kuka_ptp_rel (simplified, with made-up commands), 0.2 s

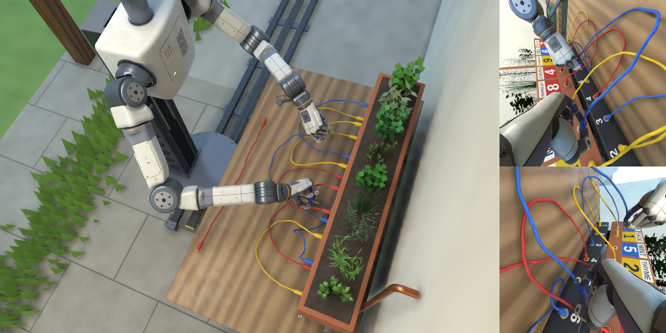R joints 31 38 -38 81 63 -34 -84, 674 -248 78, 72 -18 -67, 19 98 -5, 3, tips 16 33 107, 19 57 109, 6 45 62, -10 43 55, -22 42 51. L joints 38 12 -46 89 20 -56 -48, 655 -4 151, 71 21 -67, -19 98 10, 3, tips 18 -34 106, 18 -58 108, 6 -45 62, -10 -43 56, -22 -42 50. Torso joints 780. Base. Camera 746 -736 1422, -23 37 -90, 94 32 -10

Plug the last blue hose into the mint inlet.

R: PTP_REL {A1 1.00, A2 -3.34, A3 -0.54, A4 -8.42, A5 15.00, A6 0.71, A7 -19.09}
R: GRIP(0.0)
R: SET_thumb({thumb_x 1.1, thumb_y -0.8, thumb_z 0.9})
R: SET_index({index_x -0.2, index_y 1.0, index_z 0.4})
L: PTP_REL {A1 3.73, A2 1.09, A3 -1.21, A4 -6.48, A5 13.45, A6 7.40, A7 -10.99}
L: GRIP(0.0)
